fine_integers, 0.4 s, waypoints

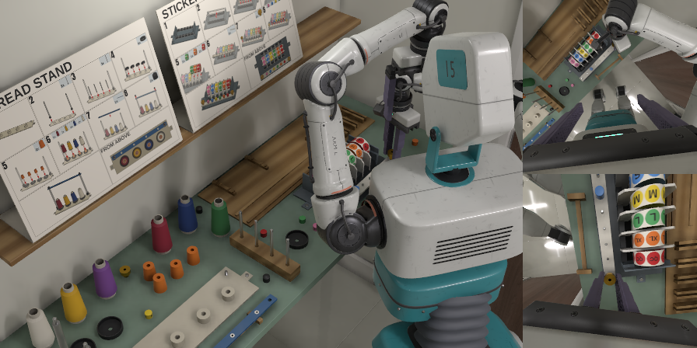R 505 -79 51, 0 0 -100, 94 35 0, 26. L 304 -26 357, 0 0 -100, 0 -100 0, 128. Base. Camera -961 652 1382, 73 -17 -66, -25 -97 -2
50542,-7932,5131,-17856,-25837,-12,2551,30430,-2552,35695,31397,18,14,12800,0,0,0

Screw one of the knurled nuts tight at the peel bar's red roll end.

50573,-7837,5031,-27214,-15688,-5,25,30445,-2552,35697,31395,15,13,12800,-10,-1,-1
